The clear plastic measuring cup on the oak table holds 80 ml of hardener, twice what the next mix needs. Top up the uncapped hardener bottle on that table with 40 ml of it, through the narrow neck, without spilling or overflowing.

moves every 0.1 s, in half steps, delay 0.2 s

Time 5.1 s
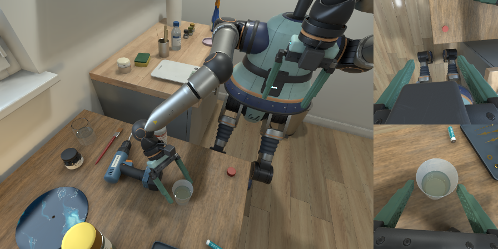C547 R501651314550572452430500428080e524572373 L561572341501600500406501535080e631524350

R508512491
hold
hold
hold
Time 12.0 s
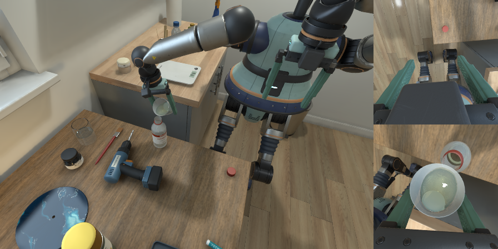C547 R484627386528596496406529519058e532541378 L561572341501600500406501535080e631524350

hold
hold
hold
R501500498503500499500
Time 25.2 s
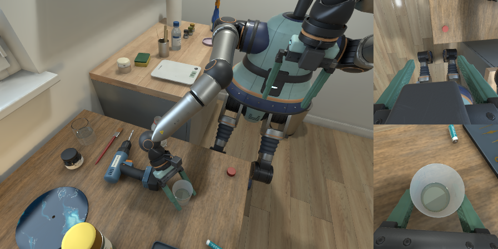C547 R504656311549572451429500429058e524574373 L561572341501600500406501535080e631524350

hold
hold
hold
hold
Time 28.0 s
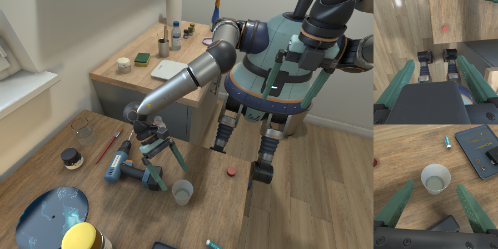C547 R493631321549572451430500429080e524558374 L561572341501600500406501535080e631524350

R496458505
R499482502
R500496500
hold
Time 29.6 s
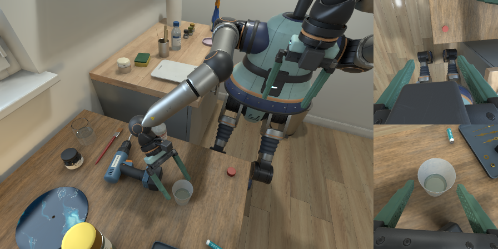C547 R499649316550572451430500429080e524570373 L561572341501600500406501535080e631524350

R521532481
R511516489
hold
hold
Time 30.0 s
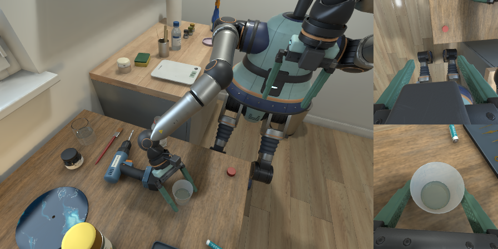C547 R504656311550572451430500429080e525575373 L561572341501600500406501535080e631524350

hold
R500500500500500500497
hold
R500500500500500500497
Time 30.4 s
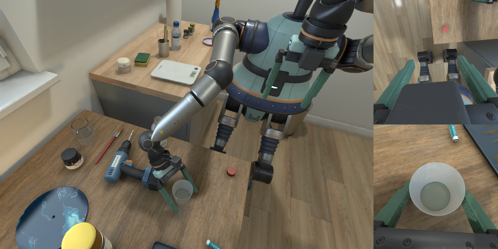C547 R504656311550572451430500429077e525575373 L561572341501600500406501535080e631524350

hold
R500500500500500500497
hold
R500500500500500500497
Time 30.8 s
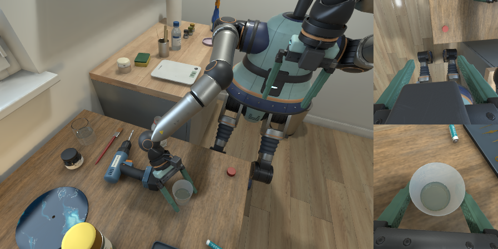C547 R504656311550572451430500429071e525575373 L561572341501600500406501535080e631524350

hold
R500500500500500500497
hold
R500500500500500500497
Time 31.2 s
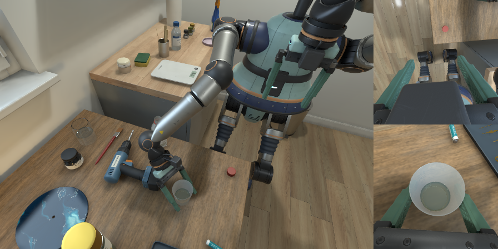C547 R504656311550572451430500429065e525575373 L561572341501600500406501535080e631524350

hold
R500500500500500500497
hold
R500500500500500500497
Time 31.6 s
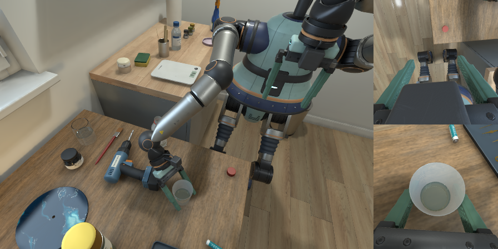C547 R504656311550572451430500429059e525575373 L561572341501600500406501535080e631524350

hold
R500492500
R500480500
R499466502
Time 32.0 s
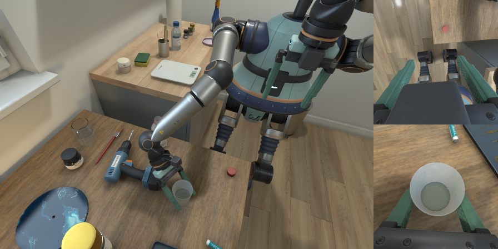C547 R504655311550572451430500429058e525574373 L561572341501600500406501535080e631524350

R500458504
R500446511
R498430521e517442501
R493418536502502501500
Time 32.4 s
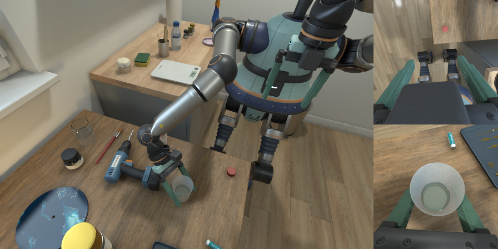C547 R504646313550572451430500429058e528568372 L561572341501600500406501535080e631524350

R492414551502508501500
R488420564500514500500
R486428574500520500500
R485438583503524499500
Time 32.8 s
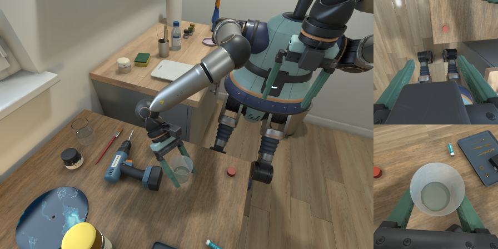C547 R502628323546572448425500434058e534553373 L561572341501600500406501535080e630524350

R481446590503528499500e524444519
R479460591508532497500e511436526
R478470593513532495500e501438529
R478478593518532494500e496442531
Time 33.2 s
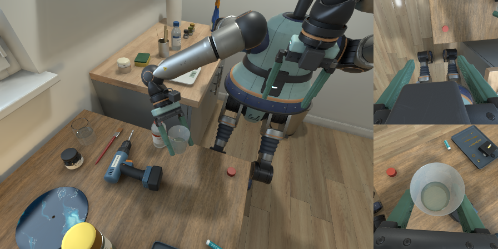C547 R498617342535573441413502451058e540540378 L561572341501600500406501535080e630524350

R480486587520530493500e495452528
R480492583525530493500e492454529
R481498576527528494500e495468522
R481504576528528495500e500486511
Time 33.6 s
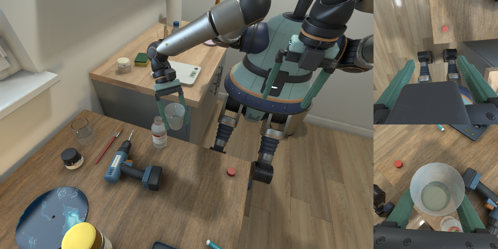C547 R494613361525579445404511473058e539528384 L561572341501600500406501535080e631524350

R481508575528526495500e500496504
R482510568528524495500e493488510
R481516566530522495500e491492507
R481524561532520496500e490510493
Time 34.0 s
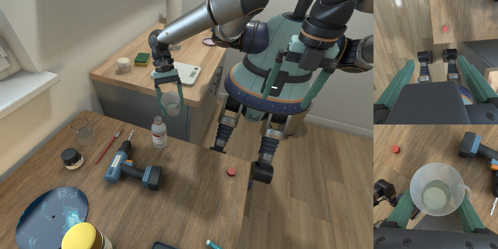C547 R490615377519588457402519495058e538525387 L561572341501600500406501535080e631524350

R478534552532518496500e486526481
R480538533526512496500
R484538513517506496500
R490528498
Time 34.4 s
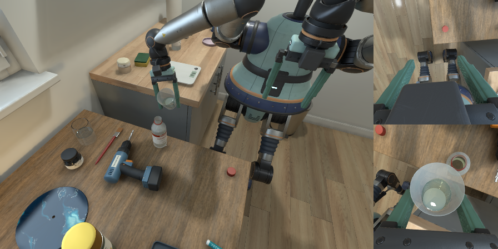C547 R486621388518595475403521513058e534529384 L561572341501600500406501535080e631524350

R497514497
hold
R500500500
hold
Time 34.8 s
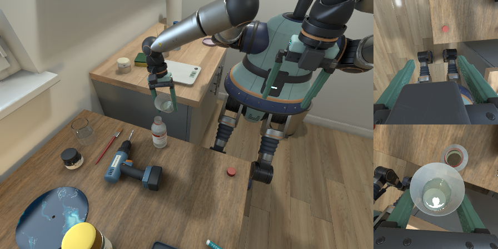C547 R485625388518596478403522514058e533532382 L561572341501600500406501535080e631524350

R500500500503500499500
R500500500505500498500
R500500500508500497500
R500500500510500496500
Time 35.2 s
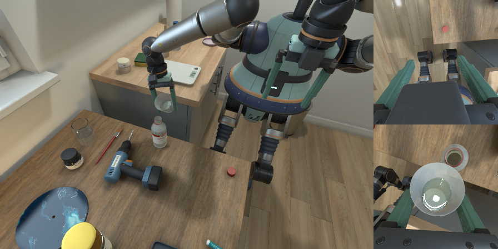C547 R485625387519596480404522515058e533533382 L561572341501600500406501535080e631524350

R500500500514500493500
R500502500517500490500
R500502500520500489500
R500502500522500490500
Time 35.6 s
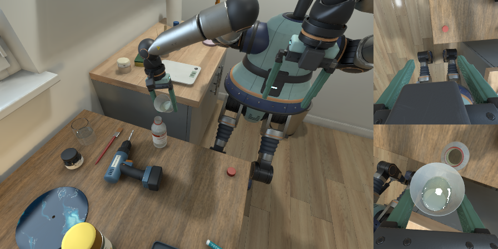C547 R485625387524597490405526517058e532535380 L561572341501600500406501535080e631524350

R500500500522500490500
R498500499522500490500
R498500499519500491500
R500500500516500494500
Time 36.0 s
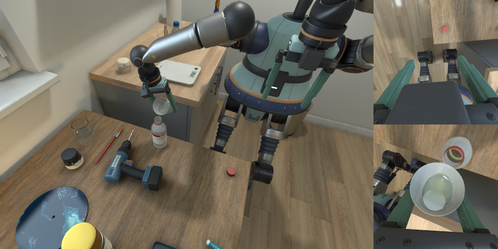C547 R484625387532595505407530522058e530540378 L561572341501600500406501535080e631524350

R500498500513500495500
R500498500509500495500
R500498500
hold
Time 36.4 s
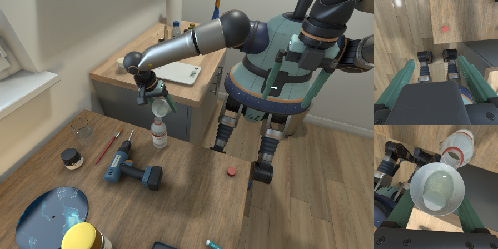C547 R484625387536592515408532525058e529544377 L561572341501600500406501535080e631524350

R502498501500500500500
hold
R500500500
hold
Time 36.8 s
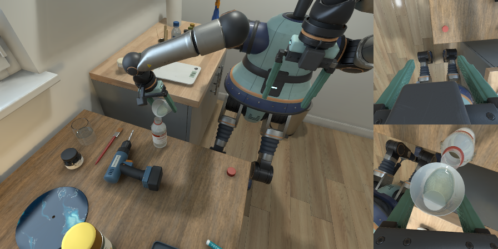C547 R485625387536592515409532525058e529544377 L561572341501600500406501535080e631524350

hold
hold
hold
hold
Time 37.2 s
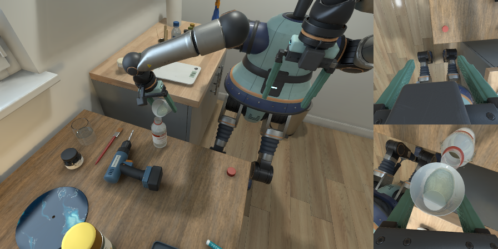C547 R484625387536592515409532525058e529544377 L561572341501600500406501535080e631524350

hold
hold
R500498500503500499500
hold
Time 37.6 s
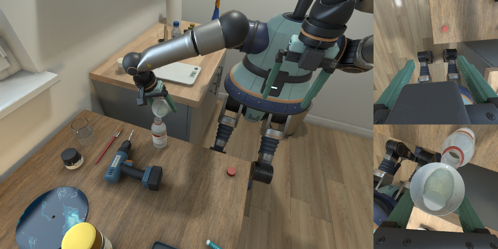C547 R484625387536592515409532525058e529544377 L561572341501600500406501535080e630524350

R500498500505500498500
R501498503505500498500
R501498503505500498500
R500498500505500498500
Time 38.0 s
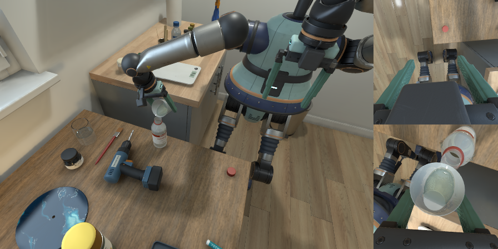C547 R485625388538591518409533526058e528545377 L561572341501600500406501535080e630524350

R500498500505500498500
R500498500503500497500
R500498500
R500500500501500498500
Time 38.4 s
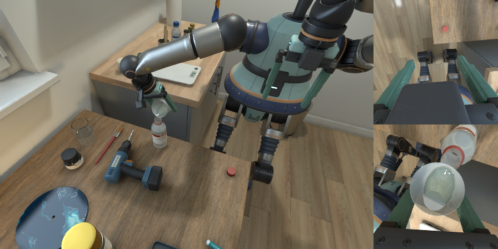C547 R485624388539590521410533527058e528545377 L561572341501600500406501535080e631524350

hold
hold
R502498501502500501500
hold
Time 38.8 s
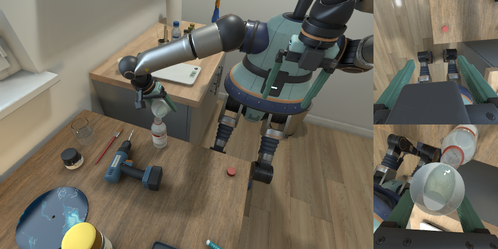C547 R485624388540589521410534527058e527546377 L561572341501600500406501535080e631524350

hold
R499500502501500498500
hold
hold
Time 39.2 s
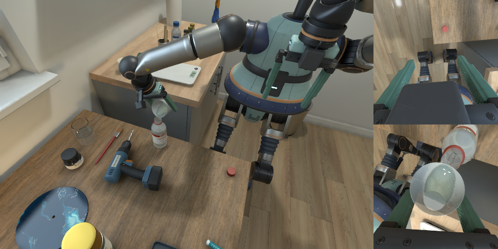C547 R485624388540589522410534527058e527546376 L561572341501600500406501535080e631524350

hold
hold
hold
hold
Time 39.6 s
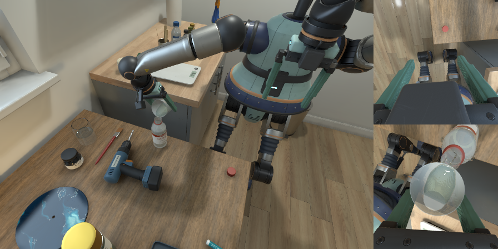C547 R485624388540589522410534527058e527546376 L561572341501600500406501535080e631524350

R501500498499500502500
R499500497497500503500
R498502499491500505500
R500504500487500505500
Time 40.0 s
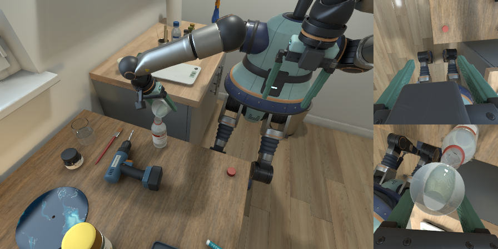C547 R485624388539589521410533527058e528546376 L561572341501600500406501535080e631524350

R511496505484500506500
R520488509483500508500
R527482503479498508500
R529480493473496508500
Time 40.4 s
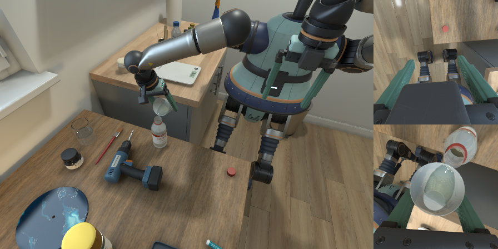C547 R487623389535593511408531524058e532541378 L561572341501600500406501535080e630524350

R528484479469494506500e531456520
R524486469467492506500e519450528
R521490461465488505500e508450532
R519492456466486503500e502460527
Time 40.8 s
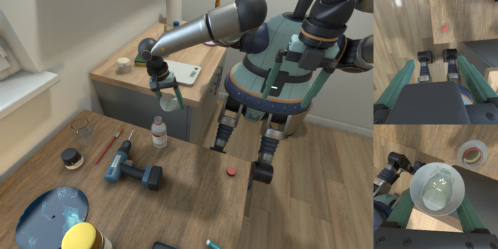C547 R493620385529595491406530513058e538532382 L561572341501600500406501535080e630524350

R517494449468486504500
R516496448468484504500
R515498443468482504500
R512500440469482502500
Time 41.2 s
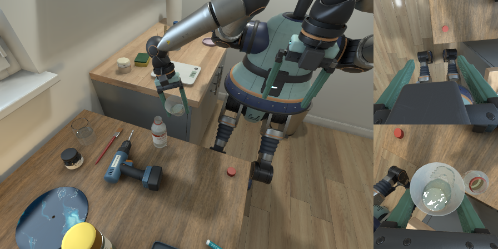C547 R497619374528591471404528494058e539525386 L561572341501600500406501535080e631524350

R511504437471480503500
R511506437472478505500
R510508435472478505500
R510510430472476505500
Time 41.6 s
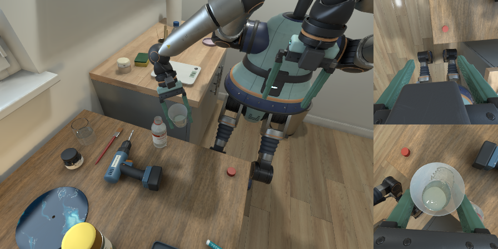C547 R499620361532584456406522474058e536525387 L561572341501600500406501535080e631524350

R509514428473476506500e484528482
R511520424475474507500
R511526418478472506500
R508532414481472505500
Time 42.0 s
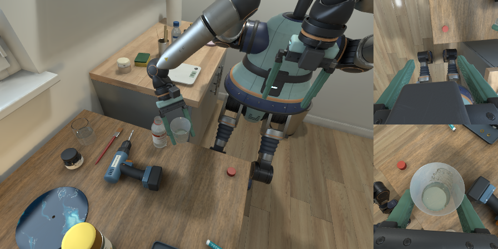C547 R501623345537576447412510453058e532531383 L561572341501600500406501535080e631524350

R506542414487472505500
R506552414491474505500e486582466
R506562420495480502500e493598465
R506572429498484499500e493608471
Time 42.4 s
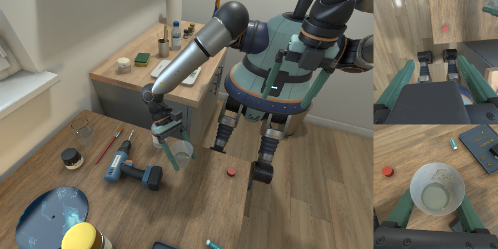C547 R503631326546572448424501435058e527544377 L561572341501600500406501535080e631524350

R504578445500490500500e493606480
R502578460e489594489
R500564474e494566498
R498550488e496550500
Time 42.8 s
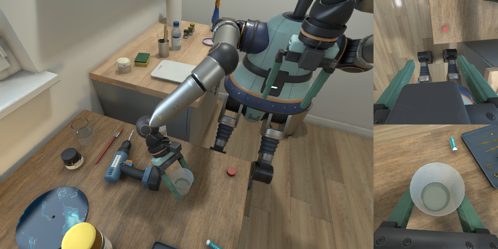C547 R504647313550572452430501428058e525566373 L561572341501600500406501535080e631524350

R500532496e500532500
R500524500
R500512500
hold
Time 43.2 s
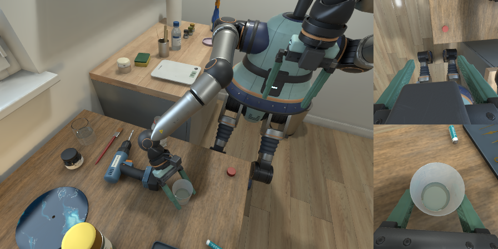C547 R504656311550572452430501429058e524574373 L561572341501600500406501535080e631524350

R498502499500500500500
hold
hold
hold
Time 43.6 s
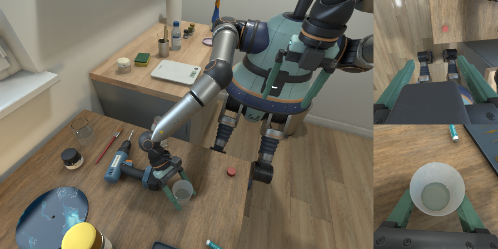C547 R504656311550572452430501429058e524575373 L561572341501600500406501535080e631524350

hold
hold
hold
hold
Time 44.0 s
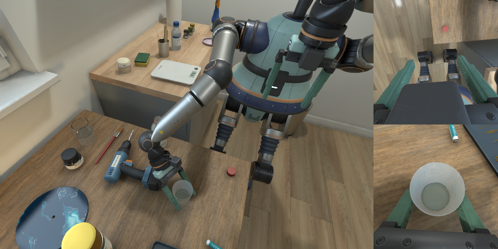C547 R504656311550572452430501429058e524575373 L561572341501600500406501535080e631524350

hold
hold
hold
hold
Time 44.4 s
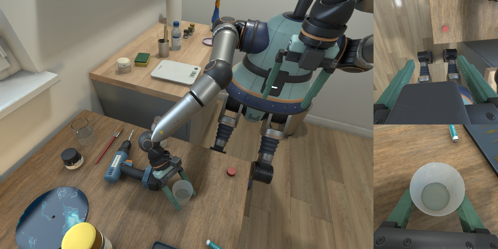C547 R504656311550572452430501429058e524575373 L561572341501600500406501535080e631524350

hold
hold
hold
hold
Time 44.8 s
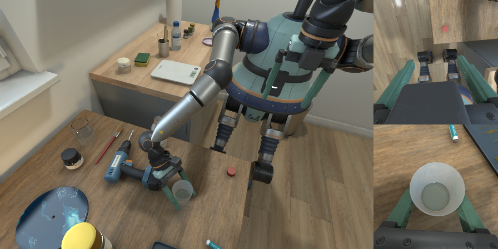C547 R504656311550572452430501429058e524575373 L561572341501600500406501535080e631524350

hold
hold
hold
hold
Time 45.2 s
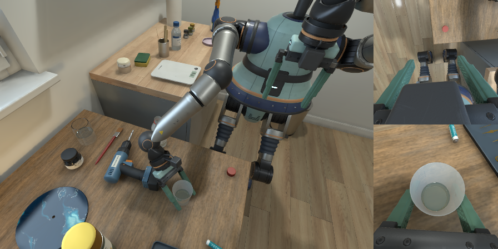C547 R504656311550572452430501429058e524575373 L561572341501600500406501535080e631524350

hold
hold
hold
hold
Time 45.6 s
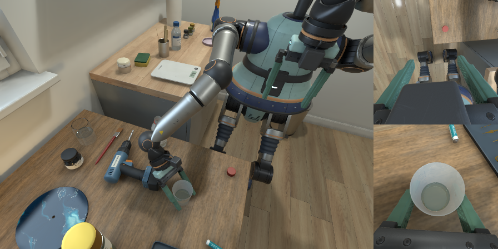C547 R504656311550572452430501429058e524575373 L561572341501600500406501535080e631524350

hold
hold
hold
R499504502500500500522
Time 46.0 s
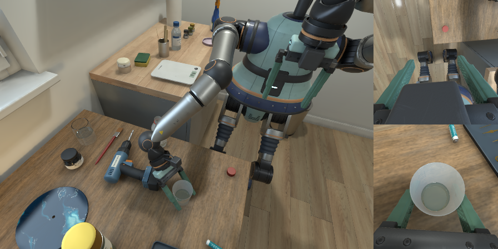C547 R504656311550572452430501429058e524575373 L561572341501600500406501535080e631524350

hold
hold
R501498498
hold
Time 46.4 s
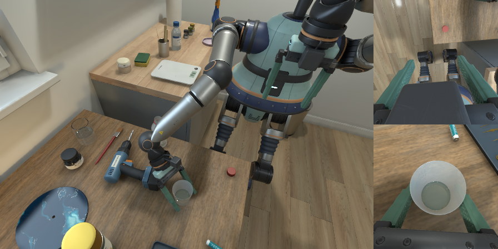C547 R503656311550572452430501429077e524575373 L561572341501600500406501535080e631524350

hold
hold
R492488508
R482474516
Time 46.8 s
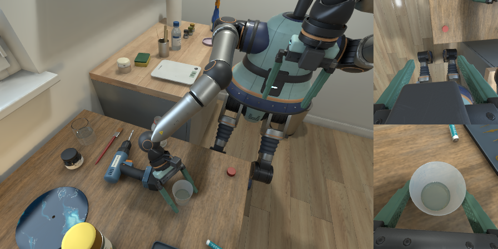C547 R504656311550572452430501429080e524575373 L561572341501600500406501535080e631524350

R472454525
R467438532
R466426533
R470422531
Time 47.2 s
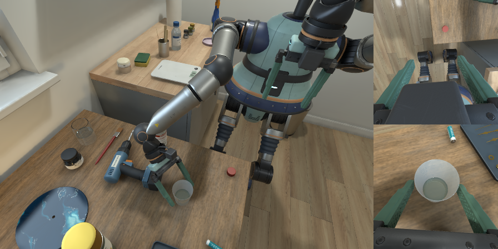C547 R498647316550572451430501429080e524568373 L561572341501600500406501535080e631524350

R475418524
R480416517
R488430512
R493448506
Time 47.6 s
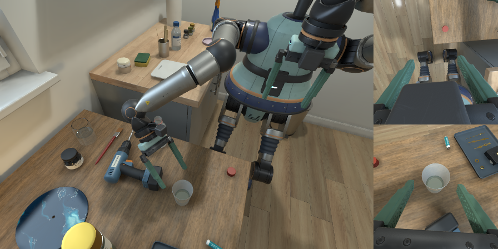C547 R493629322550572451429501429080e524557374 L561572341501600500406501535080e631524350

R497470501
hold
hold
hold
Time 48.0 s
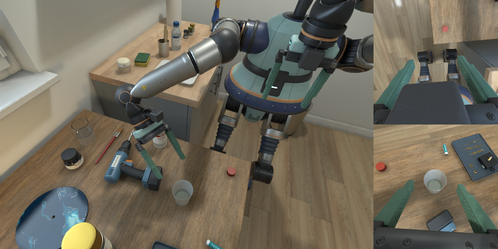C547 R492621323550572451430501429080e524553375 L561572341501600500406501535080e631524350

hold
hold
hold
hold
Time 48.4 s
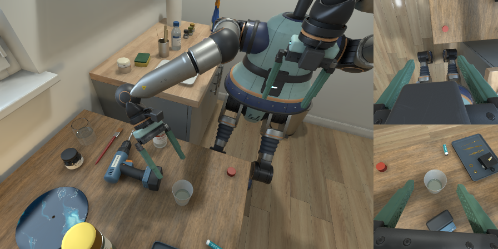C547 R492622323550572451430501429080e524553375 L561572341501600500406501535080e631524350

hold
hold
hold
hold
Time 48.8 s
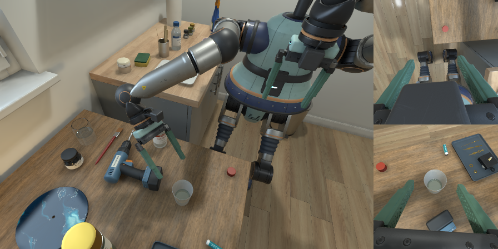C547 R492622323550572451430501429080e524553375 L561572341501600500406501535080e631524350

hold
hold
hold
hold
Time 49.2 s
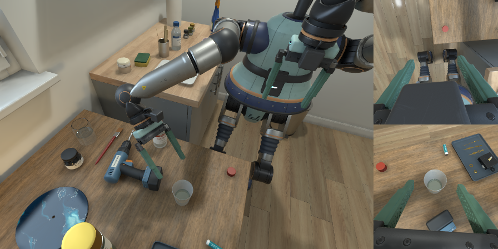C547 R492622323550572451430501429080e524553375 L561572341501600500406501535080e631524350

hold
hold
hold
